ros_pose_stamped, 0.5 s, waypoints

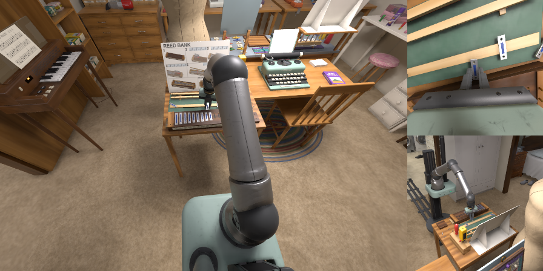R 673 53 801, 7 5 -100, -23 -97 -6, 14. Camera 4 143 1453, 57 -5 -82, -10 -100 0
pose: {position: {x: 0.6731, y: 0.0529, z: 0.8013}, orientation: {x: -0.992, y: 0.118, z: -0.032, w: 0.028}}
gripper: {position: 0.0137}

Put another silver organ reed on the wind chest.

pose: {position: {x: 0.6098, y: 0.0296, z: 0.8453}, orientation: {x: -0.998, y: 0.030, z: 0.040, w: 0.041}}
gripper: {position: 0.0074}
